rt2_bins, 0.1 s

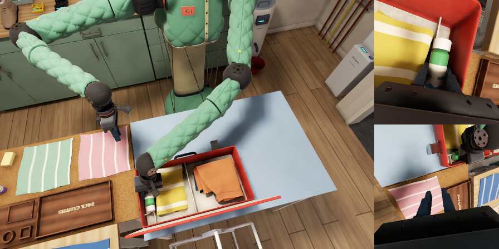R 668 -477 1044, 34 0 -94, 94 0 34, 24. L 897 -411 865, 35 -19 -92, 0 -98 20, 38. Base. Camera 1119 -261 1836, -48 9 -87, 23 97 -3

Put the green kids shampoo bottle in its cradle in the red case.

0 128 128 128 128 128 128 199 128 128 128 128 128 128 132 128 128 128
